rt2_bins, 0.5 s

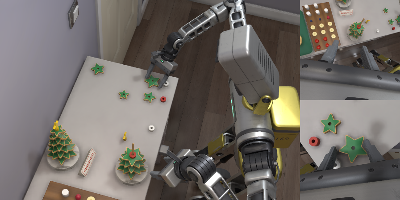R 369 -312 18, 39 41 -82, 73 -68 0, 67. L 375 258 359, 43 -38 -82, -66 -75 0, 55. Base. Camera 483 806 1564, -5 -55 -84, -100 0 6

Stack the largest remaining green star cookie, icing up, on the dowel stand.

0 128 128 127 128 128 128 123 128 128 128 128 128 128 127 128 128 128
